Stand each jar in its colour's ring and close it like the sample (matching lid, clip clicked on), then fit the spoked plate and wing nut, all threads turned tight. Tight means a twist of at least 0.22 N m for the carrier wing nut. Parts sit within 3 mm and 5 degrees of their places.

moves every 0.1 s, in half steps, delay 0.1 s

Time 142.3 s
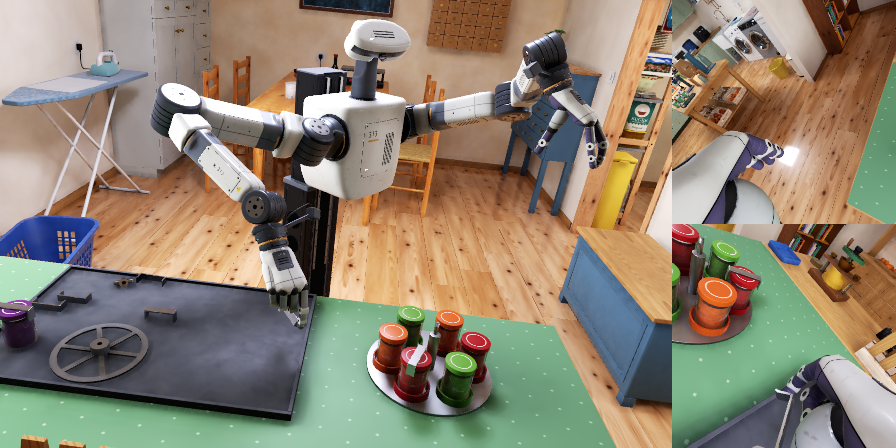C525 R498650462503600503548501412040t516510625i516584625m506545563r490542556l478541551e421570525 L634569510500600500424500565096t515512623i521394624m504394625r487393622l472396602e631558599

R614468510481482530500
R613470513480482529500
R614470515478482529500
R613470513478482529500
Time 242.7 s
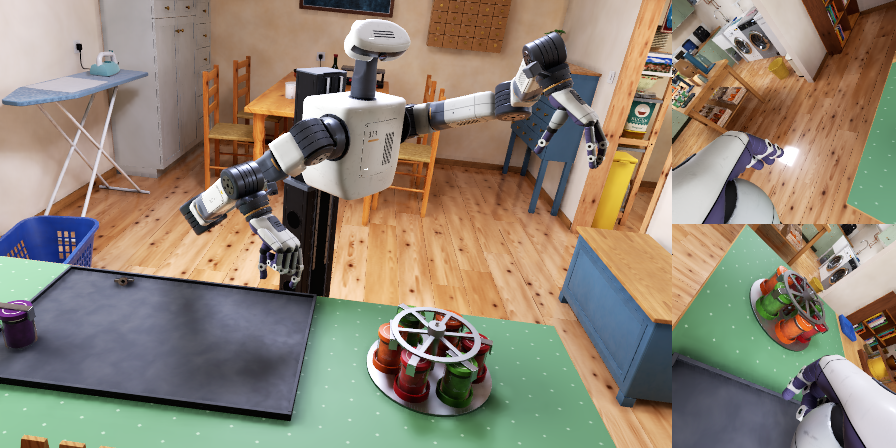C525 R483643483494598482592499461036t514512625i514582625m506544574r490540566l478539560e428641553 L634569510500600500424500565096t515512623i521394624m504394625r487393622l472396602e632558599

R394516543486488508500
R394516543486486508500
R394516543484484507500
R394516543481482506500
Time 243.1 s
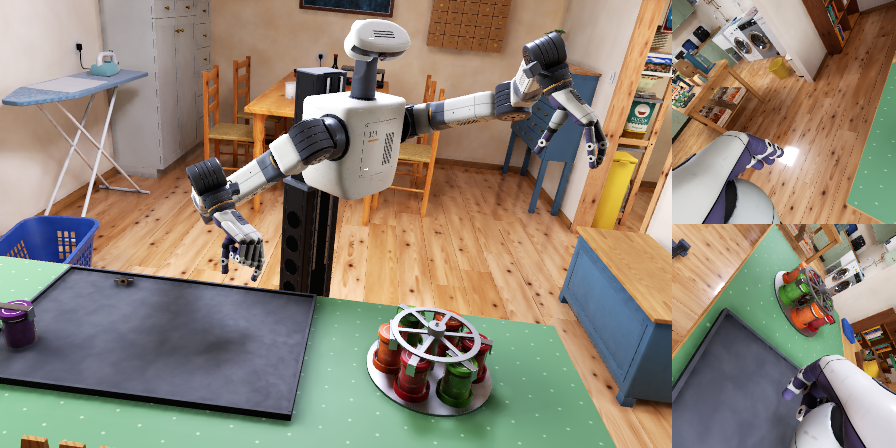C525 R458647492491595470596500471036t514512625i514582625m506544574r490540566l478539560e431643579 L634569510500600500424500565096t515512623i521394624m504394625r487393622l472396602e632558599

R394518543479482507500
R394518543479480507500
R394518543478478505500
R393516541476478506500
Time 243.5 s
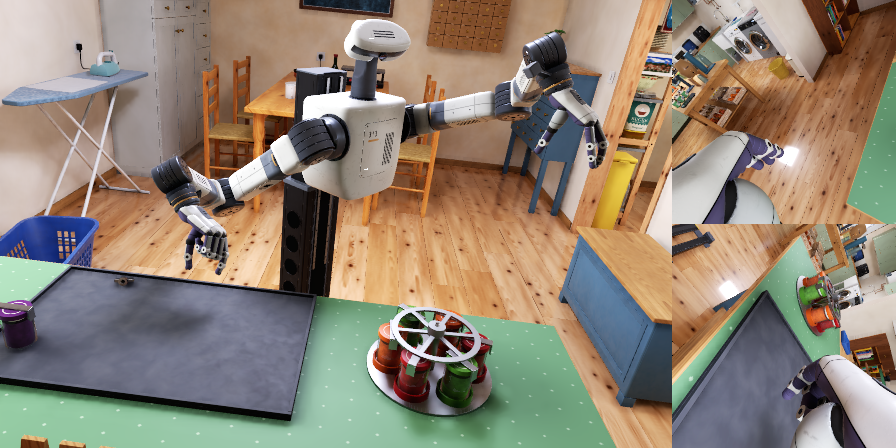C525 R439650500493590456599499483036t514512625i514582625m506544574r490540566l478539560e435643589 L634569510500600500424500565096t515512623i521394624m504394625r487393622l472396602e632558599

R392518542476478504500
R394518543476478504500
R392518544475478502500
R394518543475478502500
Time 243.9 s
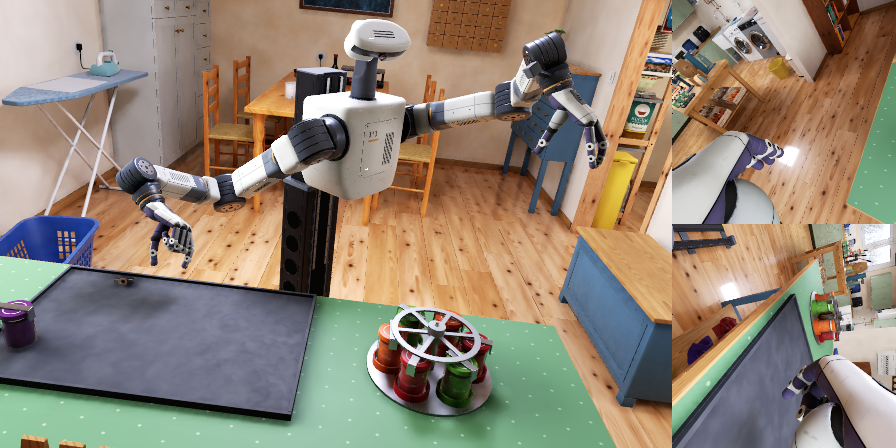C525 R417653508500580440600500499036t514512625i514582625m506544574r490540566l478539560e436642593 L634569510500600500424500565096t515512623i521394624m504394625r487393622l472396602e632558599

R395518540476478500500
R396522538478480499500
R409526532480482500500
R432532524485486500500
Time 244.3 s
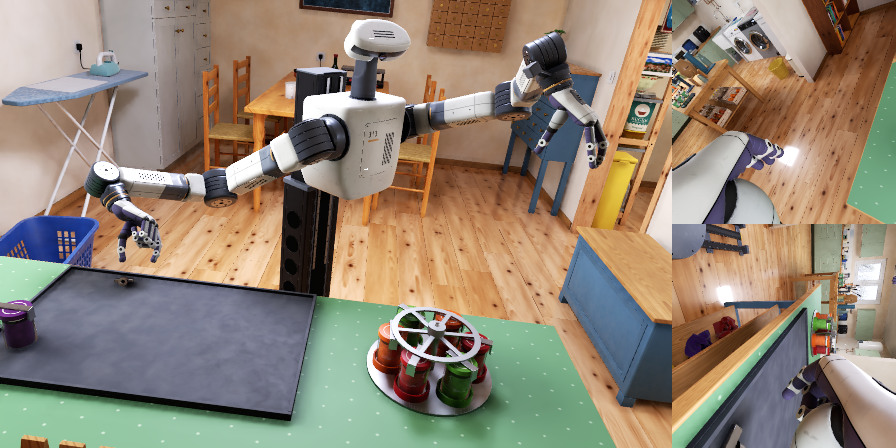C525 R395657516510568428599499514036t514512625i514582625m506544574r490540566l478539560e430637590 L634569510500600500424500565096t515512623i521394624m504394625r487393622l472396602e632558599

R460526513492492501500
R485514505
hold
hold
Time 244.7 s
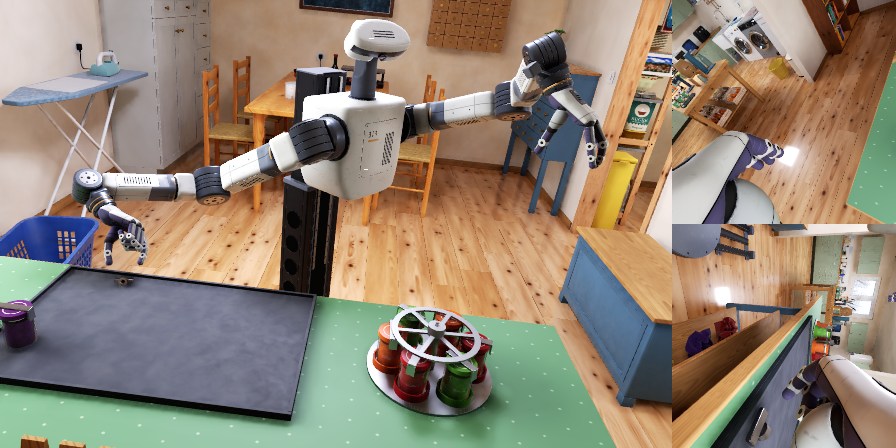C525 R388661518514564425598500519036t514512625i514582625m506544574r490540566l478539560e426634586 L634569510500600500424500565096t515512623i521394624m504394625r487393622l472396602e632558599

R500502500
R498504496
R503520481500498500500
R506534464
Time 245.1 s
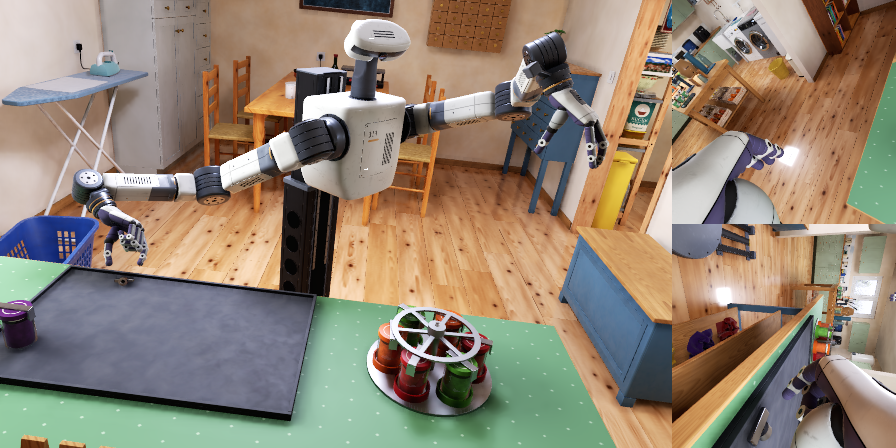C525 R388662517514564425598501519036t514512625i514582625m506544574r490540566l478539560e426634584 L634569510500600500424500565096t515512623i521394624m504394625r487393622l472396602e632558599

R507540457
R505534463
R504520479
R502508490500500500500
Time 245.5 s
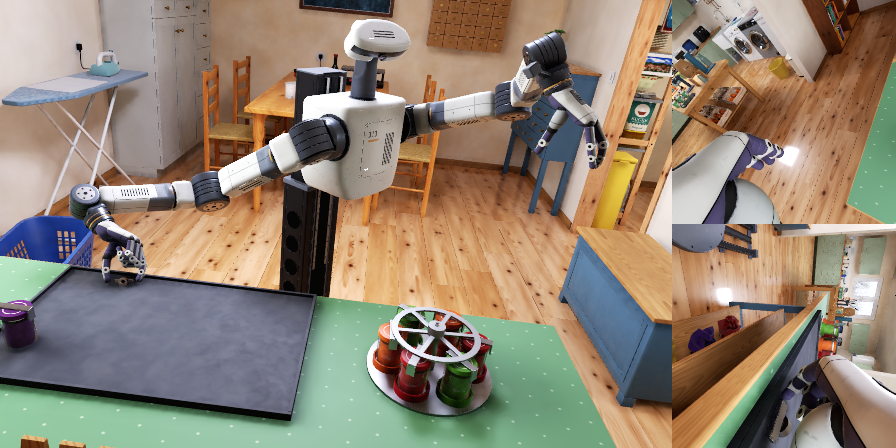C525 R390668510515564425598500520037t514511625i514582625m506544574r490540566l478539560e426636580 L634569510500600500424500565096t515512623i521394624m504394625r487393622l472396602e632558599

R501504497t501500500i501500500
Rt501507500i501494500
Rt501513500i501488500
hold
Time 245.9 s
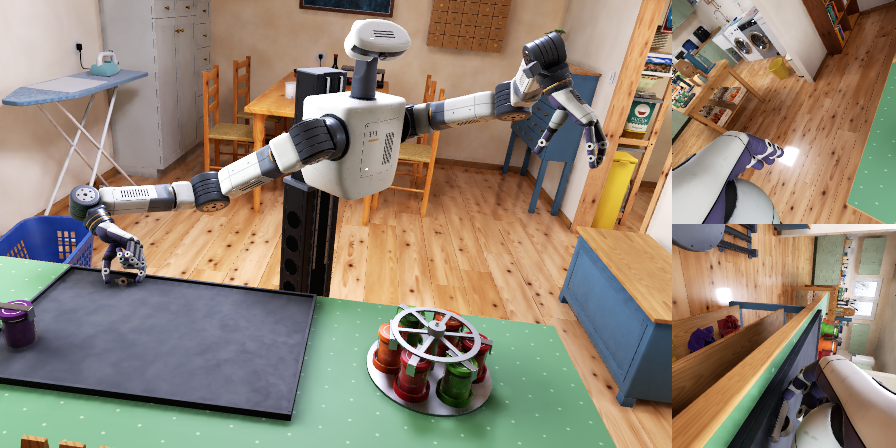C525 R390669510515564425598500520031t513516625i514580625m506544574r490540566l478539560e426636579 L634569510500600500424500565096t515512623i521394624m504394625r487393622l472396602e632558599

Rt502511500i501487500
Rt502507498i502491498r500500499l501500499
Rt503516496i503482496m500500497r500500497l501500497
Rt504523493i504475493
Rm500500497r500500497l501500497
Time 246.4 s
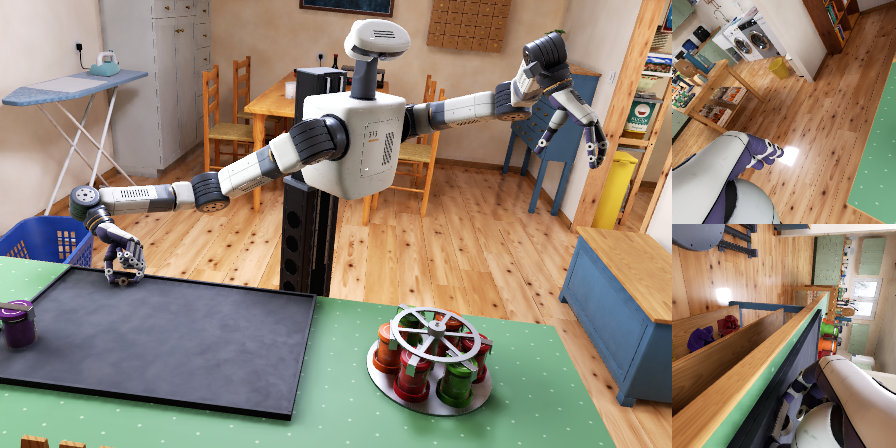C525 R390669509515564425598500520022t514522624i514576625m506544571r490540563l479539557e426636579 L634570510500600500424500565096t515512623i521394624m504394625r487393622l472396602e632558599

Rt503523494i504474494m500500497r500500497
R497504499502500499500m500500497r500500497l500500498
Rm500500497r500500497l500500498
hold
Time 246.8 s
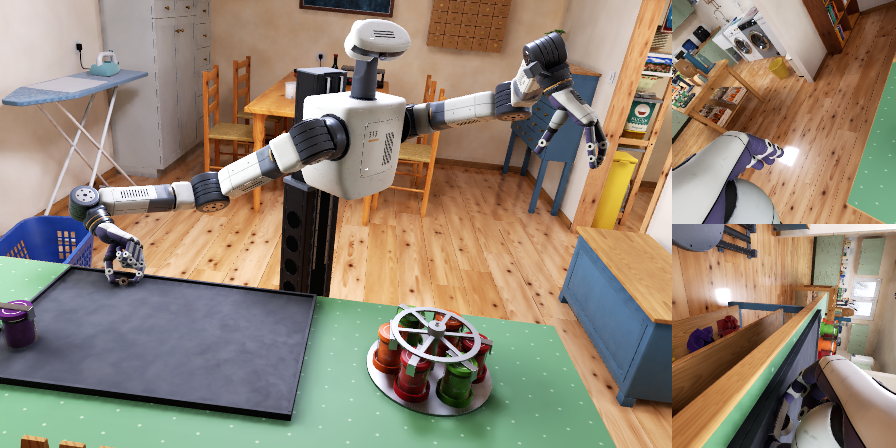C525 R390669509516564425598500520022t513522624i514576625m506544568r490540560l479539555e426636579 L634569510500600500424500565096t515512623i521394624m504394625r487393622l472396602e632558599

Rm500500497r500501497l500501498
R505494496503504501500
R517480490510510502500m500500497l500501498
R533470481519516503500t502520495i503478495m500501498r499501499
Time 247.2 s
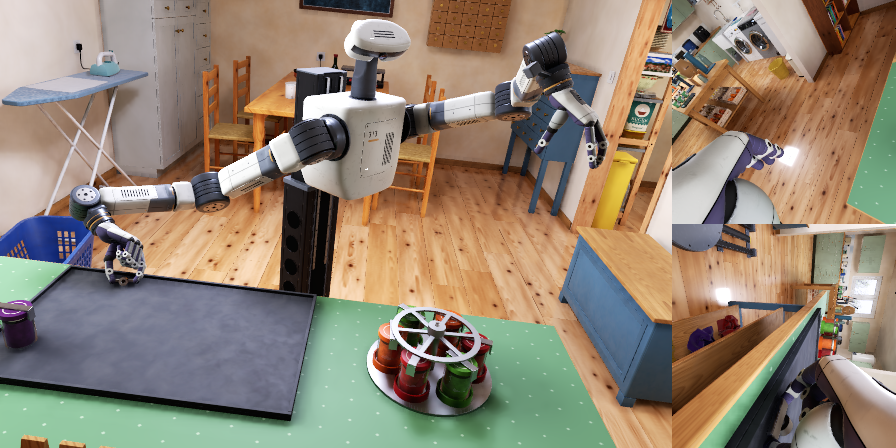C525 R391668509514566426598500518022t514522624i515575625m506544565r490541557l479540553e426637579 L634569510500600500424500565096t515512623i521394624m504394625r487393622l472396602e632558599

R548472474525522502500t501513497i501485497m500501498l500501499
R555480471528526503500t501511498i501487498r500501499l500501499
R557488470529528500500t502514497i502484497r500502499l500501499
R556492468530526498500t502517496i503482496
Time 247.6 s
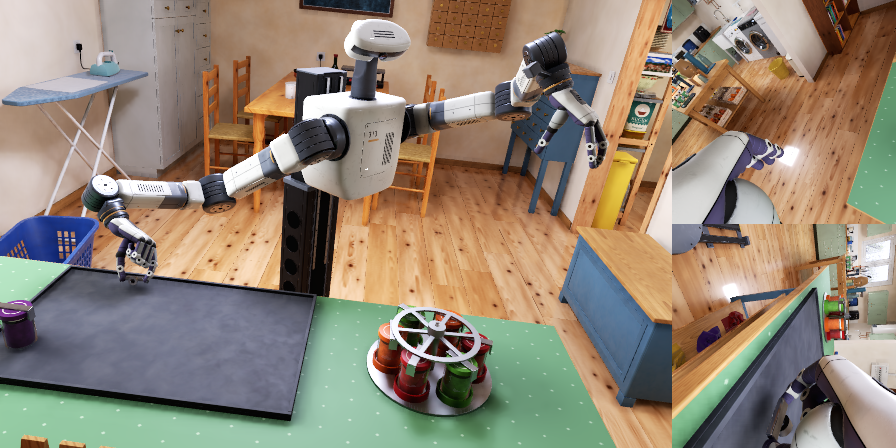C525 R401663503500580440600500500024t514521624i515575625m506545563r490542556l478542551e430640585 L634569510500600500424500565096t515512623i521394624m504394625r487393622l472396602e632558599

R556496468529526496500t502520495i503480495
R555496467529528496500t501522494i502477494
R553498467531528495500t502525493i503476493
R555498467530528493500
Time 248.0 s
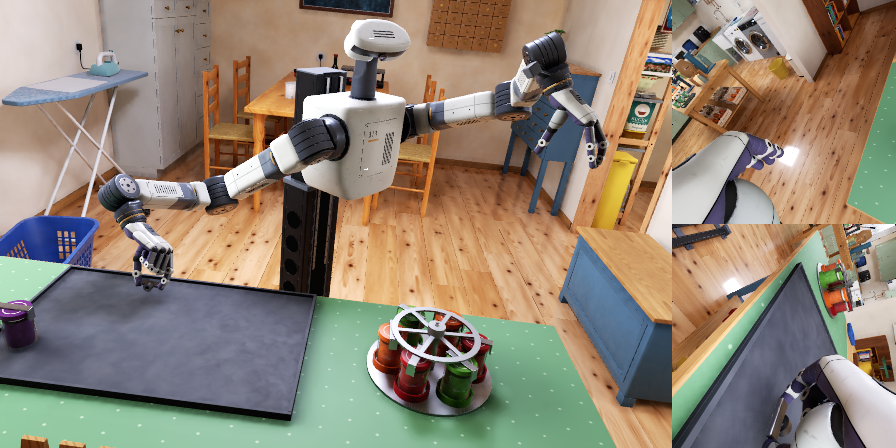C525 R411663498492590456598500483023t514521624i515574625m506545563r490543556l478542551e431640585 L634569510500600500424500565096t515512623i521394624m504394625r487393622l472396602e632558599

R553498467529528491500t502521495i503479495
R553498467528528490500t501514497i500487497
R553498466527526488500t501511498i500489498
R551500466527528486500
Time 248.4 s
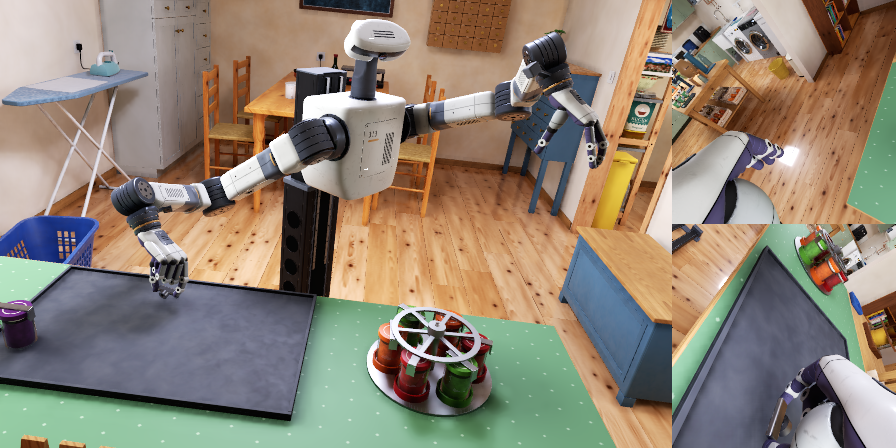C525 R422663492491597478593500464024t514521624i515575625m506545563r490543556l478542551e429640581 L634569510500600500424500565096t515512623i521394624m504394625r487393622l472396602e632558599

R551498466527528486500
R552498468526528484500
R552500468526528484500
R552500468525528482500
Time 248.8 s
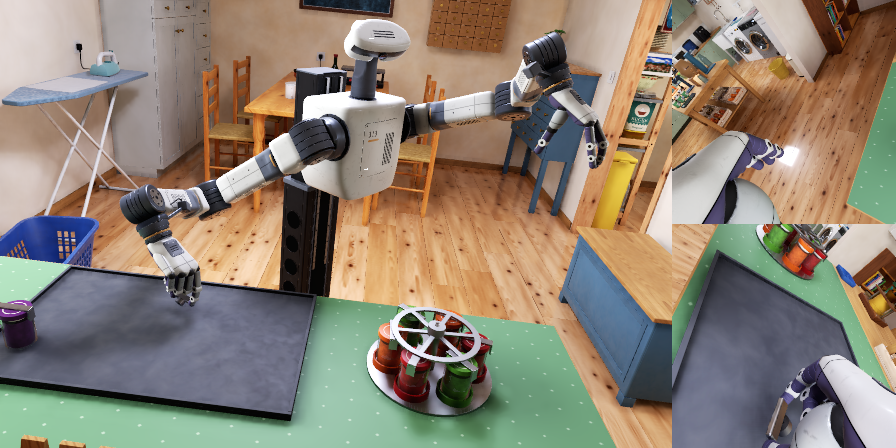C525 R433663486499600498584500446024t514521624i515575625m506545563r490543556l478542551e427640573 L634569510500600500424500565096t515512623i521394624m504394625r487393622l472396602e632558599

R551500466524526480500
R550500469521528479500
R550502469521528479500
R550500469521528478500e505508472
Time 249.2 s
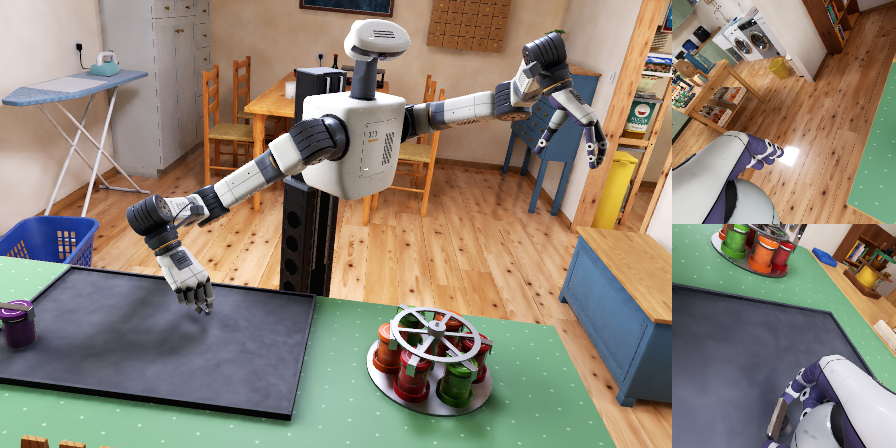C525 R444663481513598514572500431024t514521624i515575625m506545563r490543556l478542551e428641565 L634569510500600500424500565096t515512623i521394624m504394625r487393622l472396602e632558599

R550500469520528476500
R548502470517528475500
R548502470515528476500
R549502472515528476500
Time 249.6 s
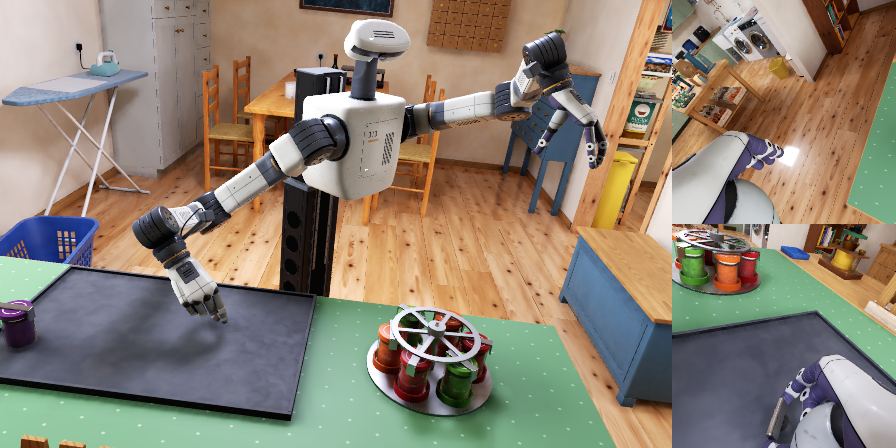C525 R455663475533592523557500418024t514521624i515575625m506545563r490543556l478542551e429643560 L634569510500600500424500565096t515512623i521394624m504394625r487393622l472396602e631558599

R549502472515526474500
R547502473514526472500
R547502473511528471500
R548504474509528472500
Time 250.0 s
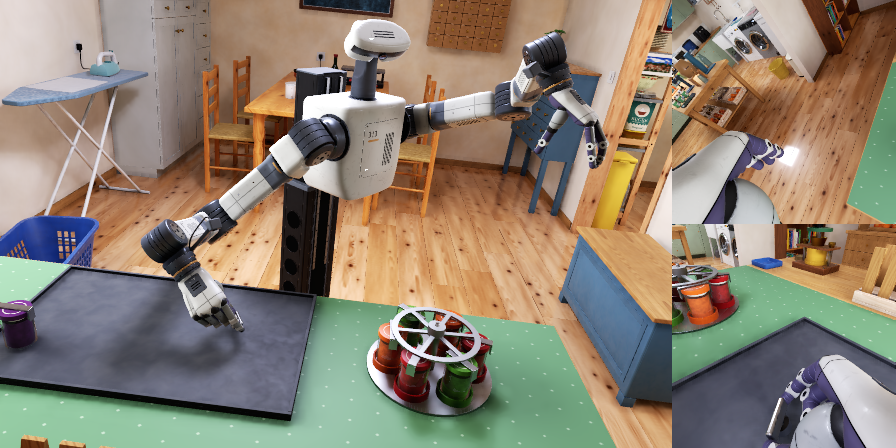C525 R467663468557579523538500408024t514521624i515575625m506545563r490543556l478542551e436650556 L634569510500600500424500565096t515512623i521394624m504394625r487393622l472396602e631558599

R548504474509526472500
R542502477508524474500
R536502482504520480500
R524508489502514486500
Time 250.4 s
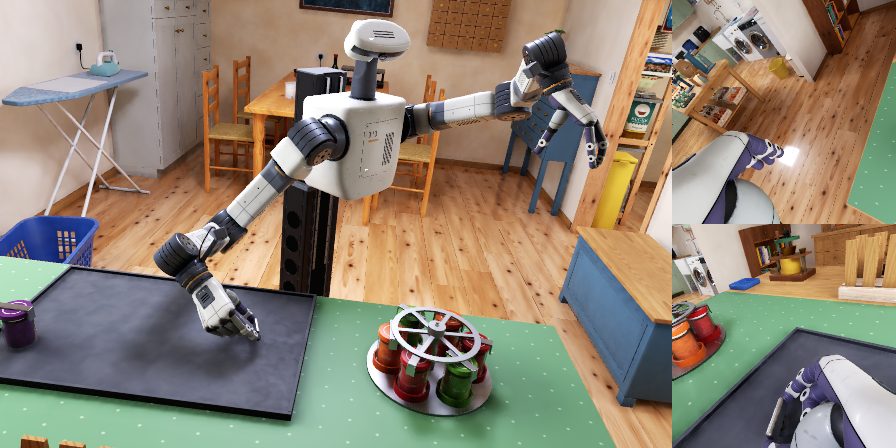C525 R476663464572567517523500403024t514521624i515575625m506545563r490543556l478542551e441655556 L634569510500600500424500565096t515512623i521394624m504394625r487393622l472396602e631558599

R511516495
R502518499
R500514500
R500508500
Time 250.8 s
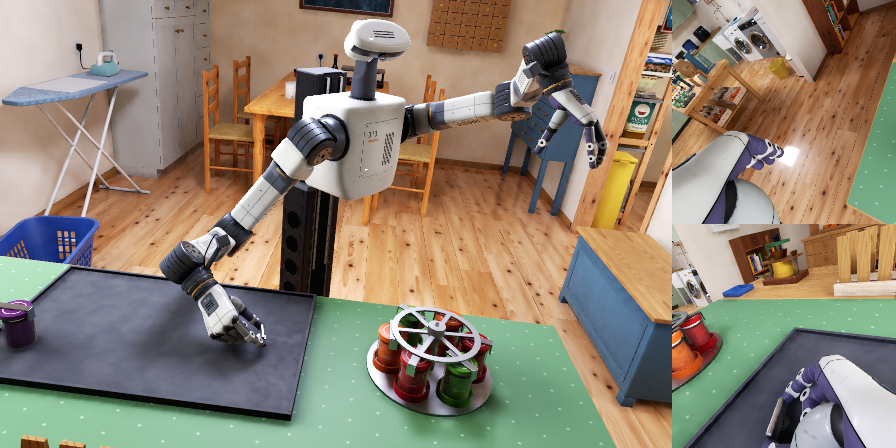C525 R479666463575564515519500402024t514521624i515575625m506545563r490543556l478542551e445658558 L634569510500600500424500565096t515512623i521394624m504394625r487393622l472396602e631558599

hold
hold
R500502500
hold
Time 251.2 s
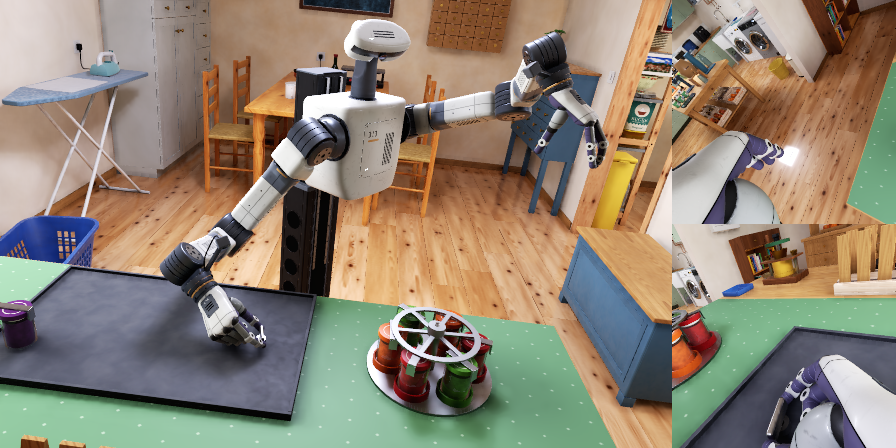C525 R478667463575564515519500402024t515521624i515575625m506545563r490543556l478542551e445658558 L634569510500600500424500565096t515512623i521394624m504394625r487393622l472396602e632558599

Rt501509499i501491499
Rt500503500i500497500
R500500500t500499500i500501500
Rt500497500i500503500
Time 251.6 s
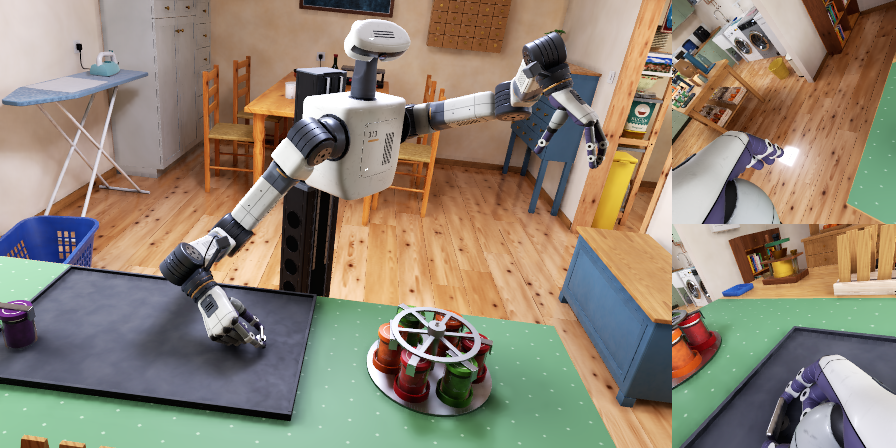C525 R478667463575564515519500402025t515520625i515575625m506545563r490543556l478542551e445658558 L634569510500600500424500565096t515512623i521394624m504394625r487393622l472396602e632558599

Rt500495500i500505500
Rt500491500i500507500m500499505r500498504l500498504
Rt500494500i500504500m500498507r500499504l500499503
Rm500498507r500498507l501498506
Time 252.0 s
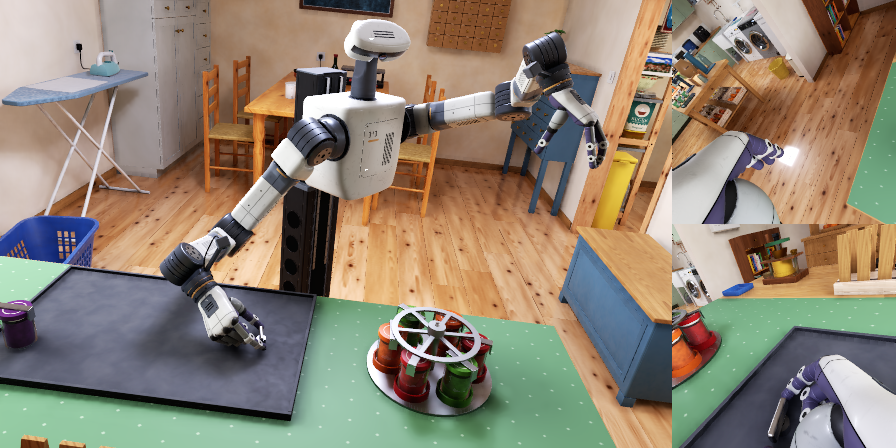C525 R478667463575564515519500402035t515513625i515582625m506544566r490542558l478540553e445658558 L634569510500600500424500565096t515512623i521394624m504394625r487393622l472396602e632558599

R500490500500500504500m500500506l501500503
R502472499498500514500m500501504r500500503l500500503
R504460500495500524500m500501503r500500502l500500502
R504462500494500531500r500500502
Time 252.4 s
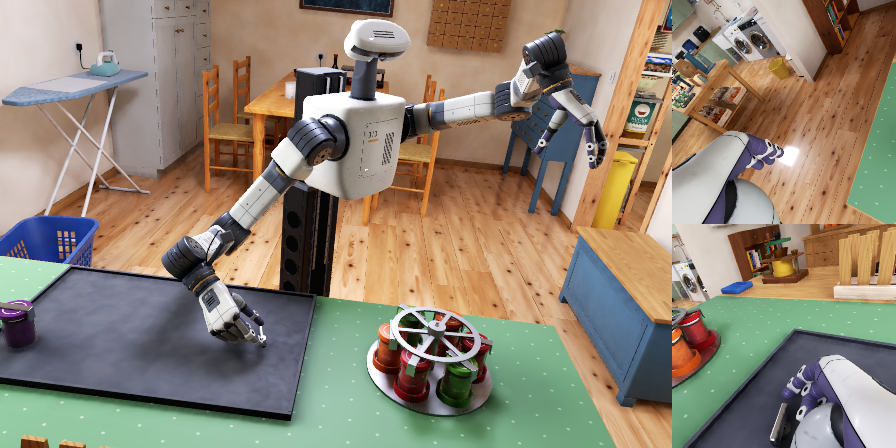C525 R478663463571569514519500402037t515511625i515582625m506543573r490541564l478540557e443657557 L634569510500600500424500565096t515512623i521394624m504394625r487393622l472396602e631558599

R507470501494500536500
R506478499494500540500r500500501l501500501
R507482501492500541500
R507484501491500539500
